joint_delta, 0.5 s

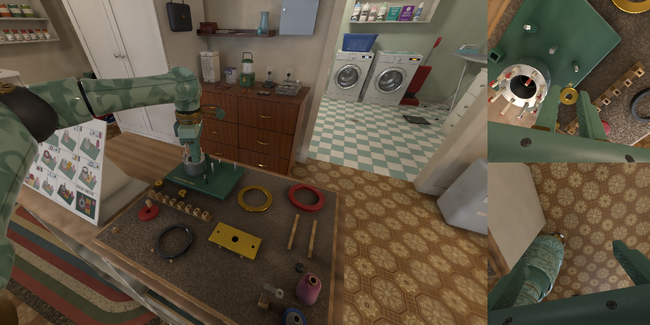R joints 145 76 -108 120 158 -132 93, 402 -363 232, -1 0 -100, 0 -100 0, 110. L joints 121 54 -108 85 134 -107 0, 566 364 136, -1 0 -100, -89 -46 1, 23. Torso joints 222. Base. Camera 198 35 469, 73 33 -60, 41 -91 0

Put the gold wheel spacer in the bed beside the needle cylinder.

R501501500500501500500500 L421414543376462530339477 B500500500
